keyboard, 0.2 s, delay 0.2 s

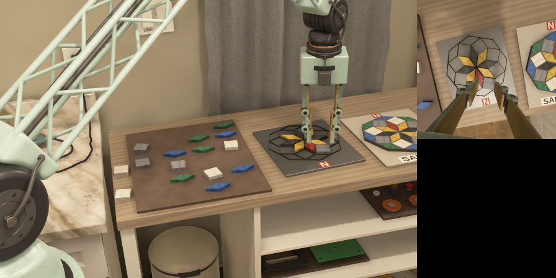R 269 726 1341, 0 100 1, 99 0 -12, 49. Camera 792, -3 48 88, 100 6 0

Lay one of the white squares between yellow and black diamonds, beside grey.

> a46 r2 w9 q2
